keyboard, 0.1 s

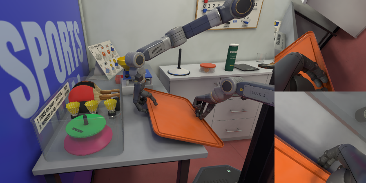R 55 377 667, 72 70 5, -69 72 -5, 32, tips 15 24 124, 23 70 126, 7 70 125, -10 40 66, -21 39 59. L 298 441 677, -29 96 -3, 13 1 -99, 6, tips 14 -36 125, 24 -57 125, 6 -57 125, -10 -41 66, -22 -39 60. Base. Camera 435, -1 40 91, 100 3 0

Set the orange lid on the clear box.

R> x3 thumb 0 3 0 index 0 -4 0 middle 0 -3 0
